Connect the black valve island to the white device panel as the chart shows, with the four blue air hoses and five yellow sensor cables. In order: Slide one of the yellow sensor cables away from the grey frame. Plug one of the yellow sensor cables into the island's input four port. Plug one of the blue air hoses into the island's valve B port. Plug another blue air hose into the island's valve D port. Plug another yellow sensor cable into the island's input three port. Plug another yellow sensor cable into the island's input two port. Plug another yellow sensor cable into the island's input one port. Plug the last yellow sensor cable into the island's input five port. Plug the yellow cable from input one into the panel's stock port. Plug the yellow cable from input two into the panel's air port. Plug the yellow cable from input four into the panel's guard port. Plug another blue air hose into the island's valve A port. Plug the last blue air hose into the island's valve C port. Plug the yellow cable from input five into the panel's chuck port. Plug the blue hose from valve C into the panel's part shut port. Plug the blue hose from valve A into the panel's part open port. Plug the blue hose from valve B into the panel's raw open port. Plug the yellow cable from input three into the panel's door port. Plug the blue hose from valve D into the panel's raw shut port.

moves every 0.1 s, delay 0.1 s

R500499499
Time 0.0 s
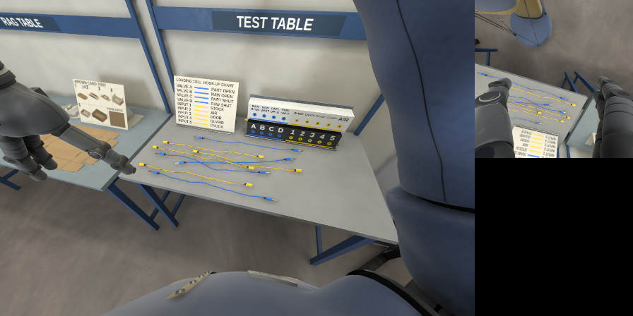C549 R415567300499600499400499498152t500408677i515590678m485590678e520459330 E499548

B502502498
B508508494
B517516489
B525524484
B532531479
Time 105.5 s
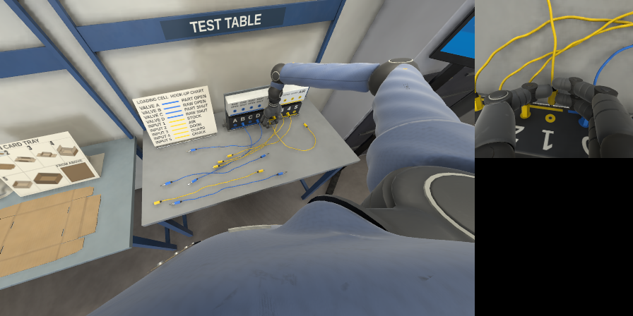C558 R556698439508600504406509468001t500486659i515506659m485513661e623574368 E483557

Rt500517489i500490494m500483491
Ri500489494
hold
R500498499
hold
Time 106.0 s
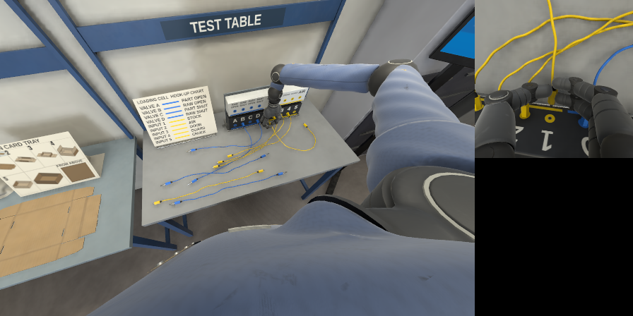C558 R556699439508600505406509468001t500486660i515506659m485512662e623574368 E483557

R500498499
hold
hold
R499498504500498500500
R497499509500497500500
R496499512501497500500
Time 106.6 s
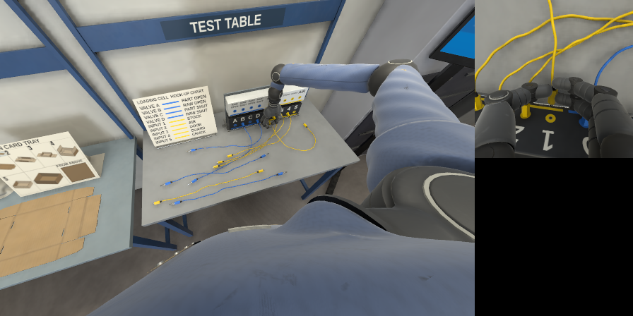C558 R556699440508600505406509467001t500486660i515506660m485512662e623574368 E483557

R496498511501497500500
R497498508
R497498505
R498498505
R498498505
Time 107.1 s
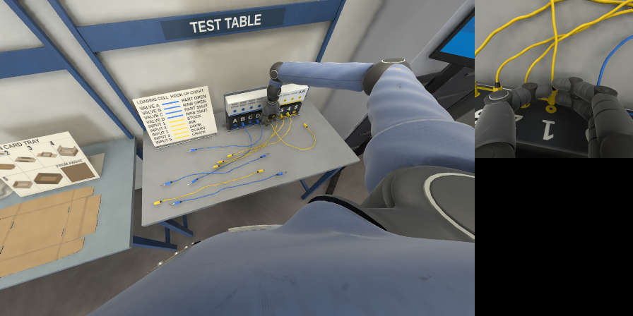C558 R554699446508600505407509464001t500486660i515506660m485512662e619574370 E483557

R497498506
R497497507t500518487i500488492m500481489
R496498510t500521486i500486491m500480489
R496498511501500500500t500522484i500485490m500478487
R496498509t500523483i500484489m500477486
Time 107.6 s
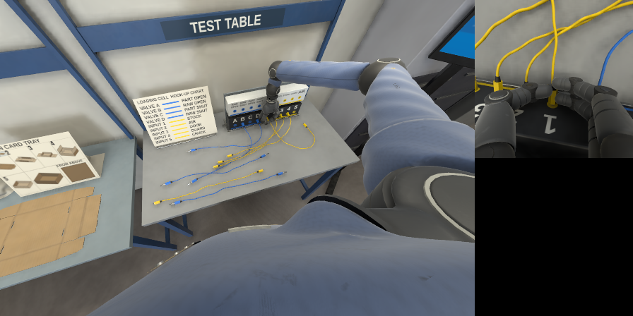C558 R554699449508600505407509463001t500486660i515506660m485513662e616575372 E483557

R497498507
R498498505
R499498502
R499498500
R499498499
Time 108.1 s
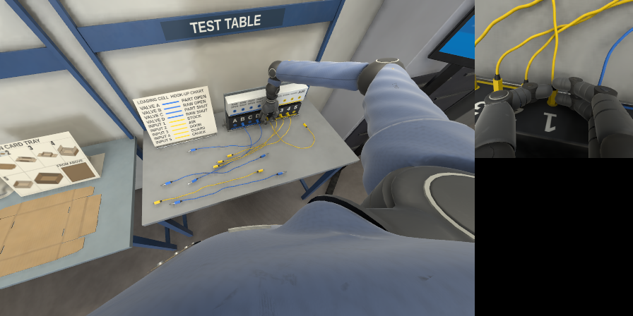C558 R553699450508600506407509463001t500486660i515506660m485513662e616575372 E483557

hold
hold
R499498499t500521485i500486491m500480488
R499498498t500509493i500498496m500492493
R500498497t500495497i500512499m500506497
R500498497500500499500t500489499i500516500m500511498
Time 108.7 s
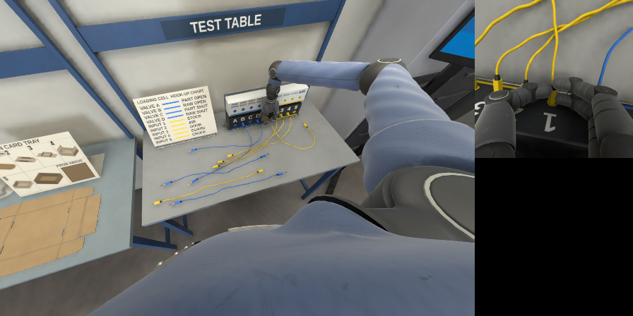C558 R553699449508600506407509464001t500486660i515506660m485513662e617575371 E483557

R500497497t500487500i500517500m500512499
R499495498t500492501i500510501m500508500
R499494499500500499500i500504501m500503501
R499493498
R499486495t500501500i500499500m500499500
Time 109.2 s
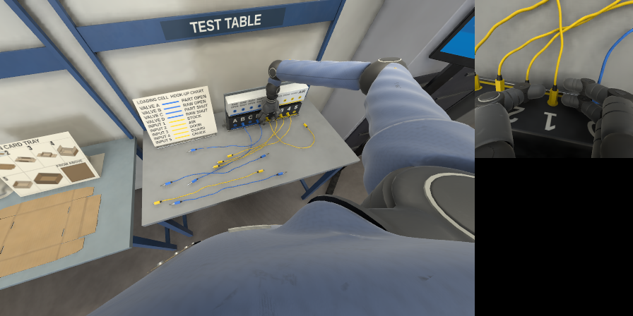C558 R554697448509599506407511464028t500474658i515525660m485524660e617574371 E483557

R499479490i500499500m500499500e506488499
R496474479501502500500e508477500
R493474467500506500500e511472498
R490480456499513501500e511475497
R488489449499520501500e509480497
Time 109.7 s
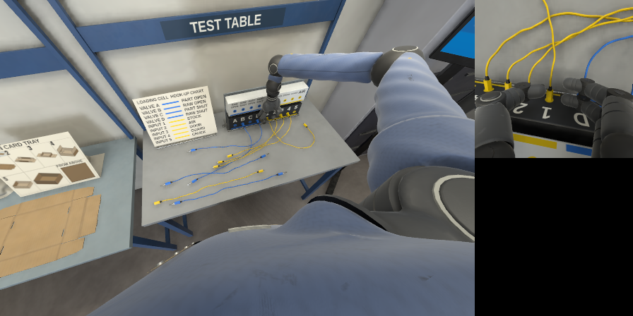C558 R552687440509599507406511468026t500475658i515524660m485524660e622564370 E483557

R488495448499525502500e508491496
R487498450498527502500e507495496
R488500451498528502500e504494498
R488500453499529502500e506500496
R488500454500530503500e510505493
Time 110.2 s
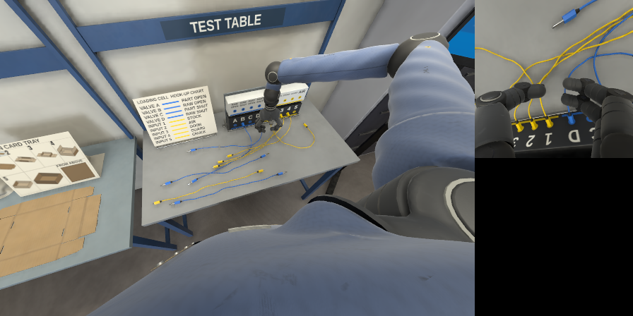C558 R546684413508600503401508512026t500475658i515524660m485524660e627557368 E483557

R488500454500530503500e509508493
R488500454500530502500e506502496
R488499455500530502500e503496498
R488500454500529502500e504501497
R489501452500528502500e504507496
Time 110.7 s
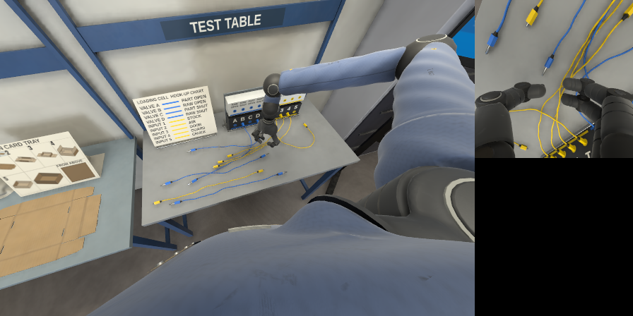C558 R539685389505600501423503564026t500475658i515524660m485524660e630558366 E483557

R488502450500527501500e503509498
R488504451500525501500e500513499
R489507457501520501500e497514500
R491509464501514501500e496511501
R493509474500508500500e496509502
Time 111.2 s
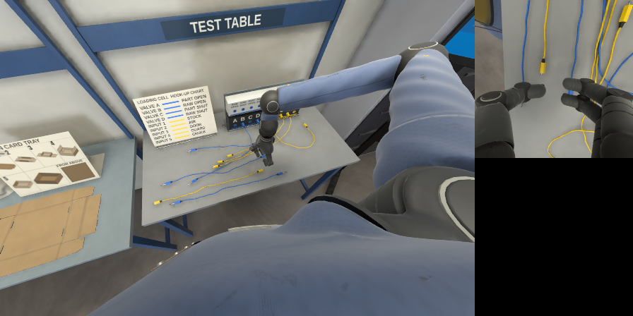C558 R533688364503600501462500592026t500475658i515524660m485524660e629563366 E483557

R495509482499504500500
R497505490
R499502495
R499500497
hold
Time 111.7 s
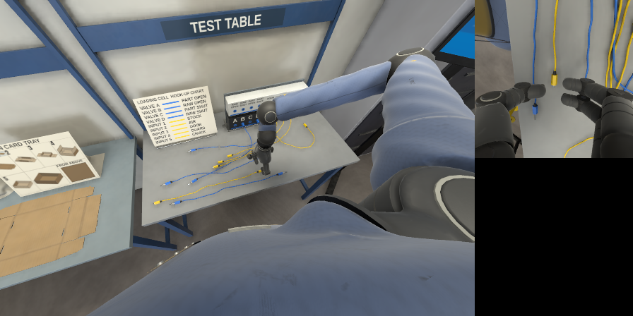C558 R531692356503600501469500595026t500475658i515524660m485524660e627566367 E483557

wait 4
R499499499
hold
hold
R499503499
R499509499500500501500
R499514500
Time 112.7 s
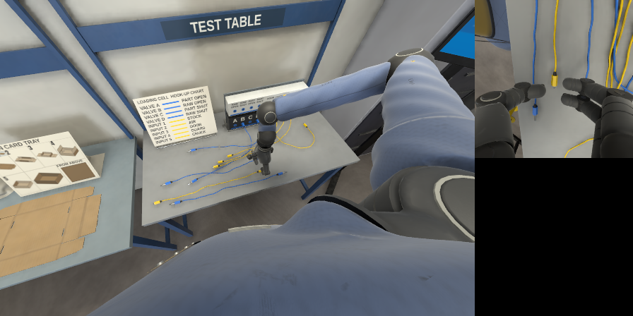C558 R531693356503600500469501595026t500475658i515524660m485524660e627567367 E483557

R499518500500501501500
R498520499500501502500
R498520499
R499517499
R499513499e501506498
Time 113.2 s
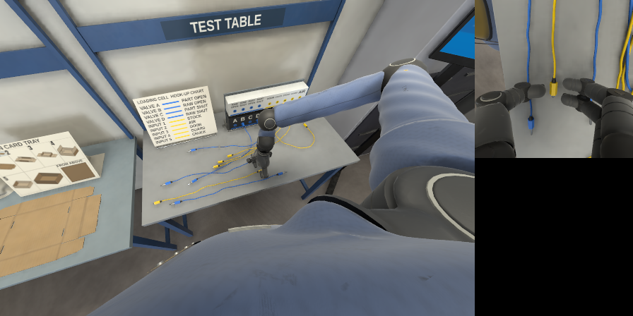C558 R530702356501600500470501595026t500475658i515524660m485524660e627573366 E483557

R499508498e501502499
R499504498
R499501499
hold
hold
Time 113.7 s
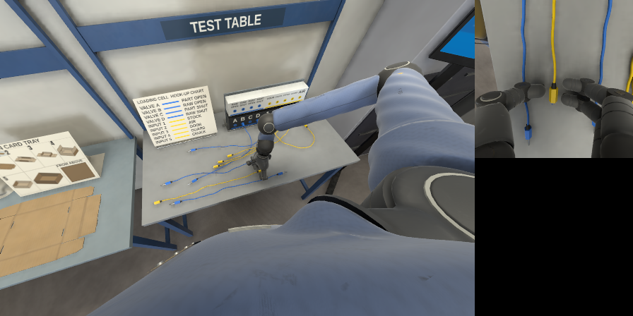C558 R530708356500600500470500595026t500475658i515524660m485524660e626575366 E483557

Rt500504500i500496500m500496500
Ri500495500m500495500
R500499498500500499500t500504500i500495500m500495500
Rt500503500i500495500m500495500
R499498499t500503500i500495500m500495500
R499498499501500499500t500503500i500495500m500495500
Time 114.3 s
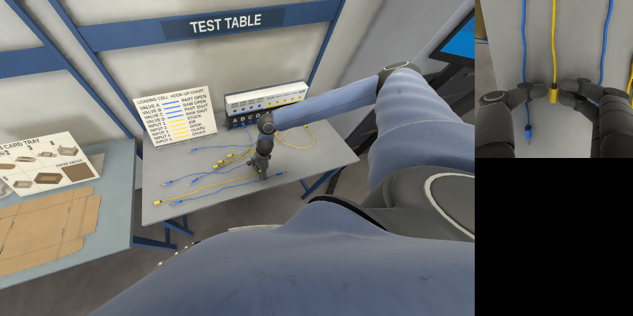C558 R530708356501600500470500595016t500479658i515518660m485518660e626575366 E483557

Rt500503500i500495500m500495500
Rt500504500i500495500m500495500
Rt500504500i500495500m500495500
Rt500499500i500495500m500500499
Rt500500499i500500499m500498499
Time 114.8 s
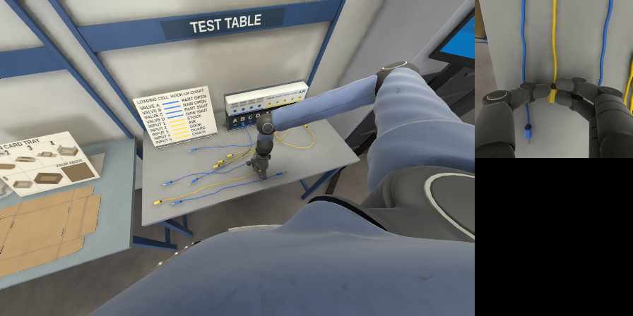C558 R530708356502600501470500595006t500484659i515511660m485513661e625575367 E483557

Rt500509494i500494496m500492495
R499493499t500518489i500489492m500486492
R500486499t500522485i500484490m500482489
R500475499500498500500
R501465501500494500500t500522485i500483490m500480489
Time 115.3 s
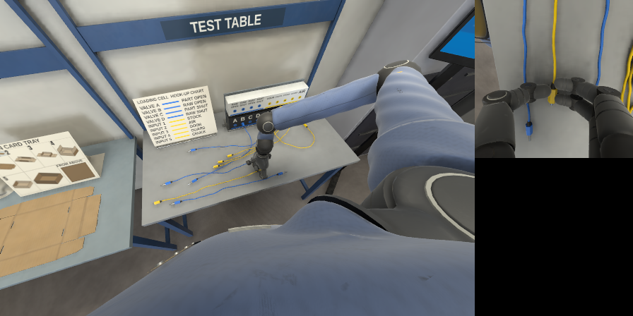C558 R531705356502600501470500595004t500484659i515510659m485512660e626574367 E483557

R508457508501490500500e517473493
R517454517501487500500e526469486
R528464530501484500500e536473477
R537479540501481500500e540480471
R542492545501479501500e538488468
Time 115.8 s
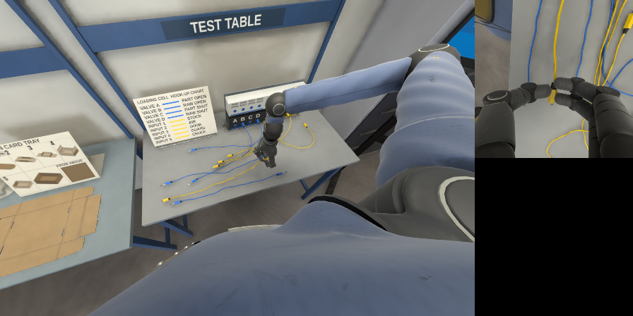C558 R538685364500600503451498587004t500484659i515509660m485512661e637561361 E483557

R543499546502478501500e535491469
R542501546503476501500
R541500546503476501500
R542500545502476501500
R542501545502475502500
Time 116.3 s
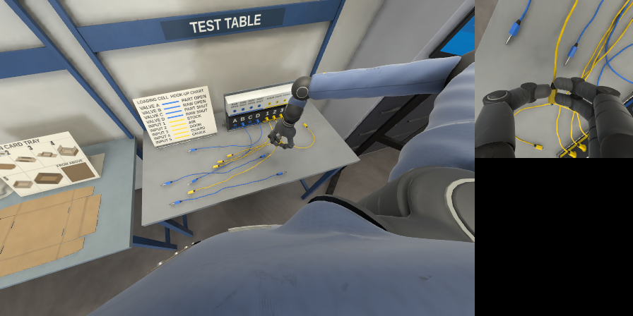C558 R561684390496600504419495558004t500484659i515509660m485512661e654556346 E483557

R542501545502475502500e512495487
R542501545502475502500e506495493
R541500546502476502500e501498499
R542500546502477502500e497498504
R543501546501478501500
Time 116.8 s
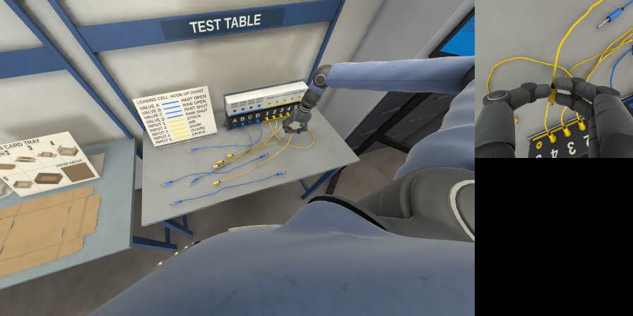C558 R584685416490599503402489515004t500484659i515509660m485512661e659554340 E483557

R542502547501479501500
R536507549501481501500
R530512550501483501500
R517517544501487500500e462509535
R506521534501491499500
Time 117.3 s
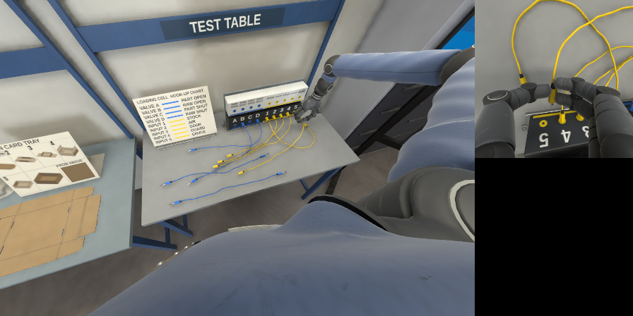C558 R604688440485599498403485480004t500484659i515509660m485512661e649555350 E483557

R498517524502495499500
R495513514502498499500
R496507506
R498502502
hold
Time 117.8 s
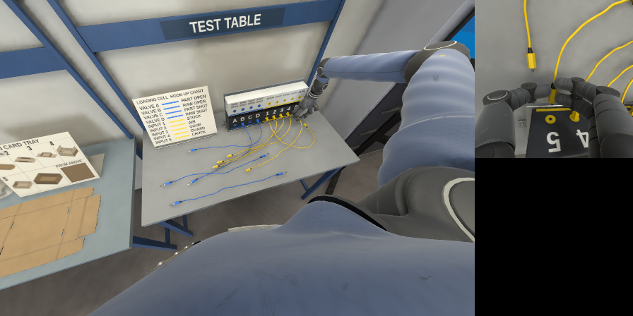C558 R607699454485599497406485468004t500484659i515509660m485512661e637560360 E483557

hold
hold
hold
hold
R499497498
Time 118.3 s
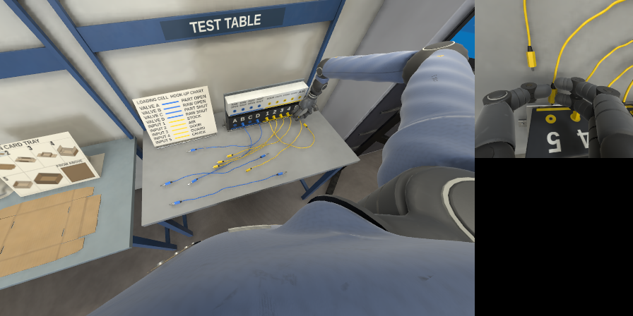C558 R607699455485599498406485469004t500484659i515509660m485512661e636560361 E483557

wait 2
R499498498
hold
R499498499
R497498504
R495499510502500501500
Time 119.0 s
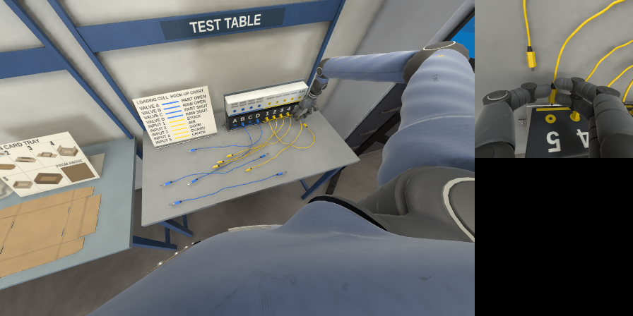C558 R607699455485599498406485469004t500484659i515509660m485512661e636560361 E483557

R494499513503500501500
R495499512
R497498509502500500500
R497498505
R498497504
